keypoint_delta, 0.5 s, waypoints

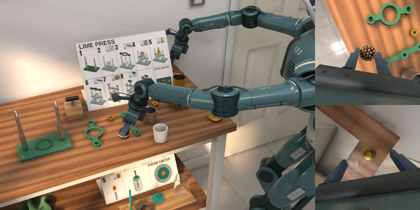R 72 917 1736, -25 96 11, 36 -1 93, 110. L -133 902 1170, -39 92 6, 19 1 98, 41. Base. Camera 993, -1 56 83, 100 1 0

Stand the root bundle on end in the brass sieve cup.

L602428631506500500500502521
